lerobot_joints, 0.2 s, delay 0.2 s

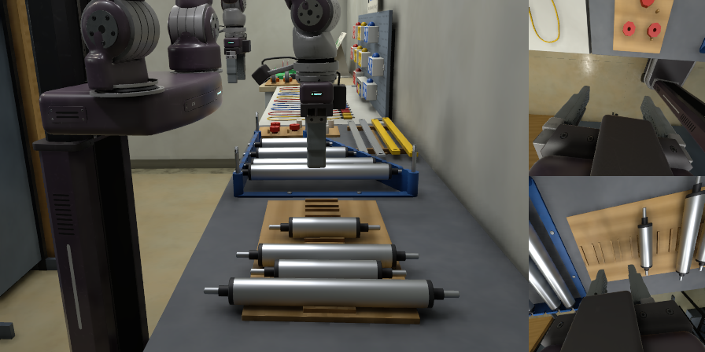R joints 7 19 26 107 1 28 -15, 401 -231 118, 0 1 -100, 12 -99 -1, 40. L joints 89 16 21 106 0 38 -89, 68 547 170, 0 0 -100, 0 -100 0, 94. Torso joints 704. Base. Camera 489 -1042 325, -20 94 -28, 98 20 -3
{"right_j1.pos": 7.5, "right_j2.pos": 18.8, "right_j3.pos": 26.1, "right_j4.pos": 107.5, "right_j5.pos": 0.9, "right_j6.pos": 27.7, "right_j7.pos": -15.2, "right_grip.pos": 43, "left_j1.pos": 88.8, "left_j2.pos": 15.8, "left_j3.pos": 20.6, "left_j4.pos": 106.0, "left_j5.pos": 0.0, "left_j6.pos": 37.7, "left_j7.pos": -88.8, "left_grip.pos": 100, "t1.pos": 704.0, "forward.pos": 0.0, "left.pos": 0.0, "turn_left.pos": 0.0}

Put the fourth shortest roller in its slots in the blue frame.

{"right_j1.pos": 22.2, "right_j2.pos": 24.3, "right_j3.pos": 24.2, "right_j4.pos": 100.5, "right_j5.pos": 0.0, "right_j6.pos": 30.9, "right_j7.pos": -29.1, "right_grip.pos": 43, "left_j1.pos": 88.8, "left_j2.pos": 15.7, "left_j3.pos": 20.6, "left_j4.pos": 106.1, "left_j5.pos": 0.0, "left_j6.pos": 37.6, "left_j7.pos": -88.8, "left_grip.pos": 100, "t1.pos": 704.0, "forward.pos": -0.1, "left.pos": 0.0, "turn_left.pos": 0.0}
